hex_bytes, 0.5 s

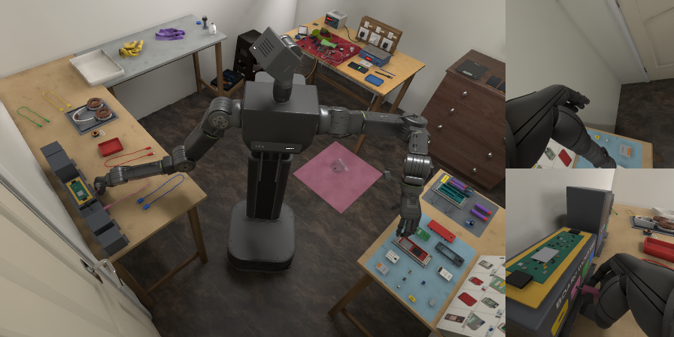R -686 1186 770, -42 84 -36, -65 0 76, 0, tips 13 30 90, 15 47 92, 5 38 53, -8 36 47, -19 35 43. L 514 870 476, 0 100 0, 6 0 100, 81, tips 13 10 103, 18 -89 104, 3 -90 105, -11 -90 102, -24 -88 86. Base. Camera 1213, 3 79 62, 100 -4 0

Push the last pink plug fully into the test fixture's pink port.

8497F482A800800800FFF8008008008008008008008008008008008008008008007FA806800800800800000800800800800800800800800800800800800800800800800800800
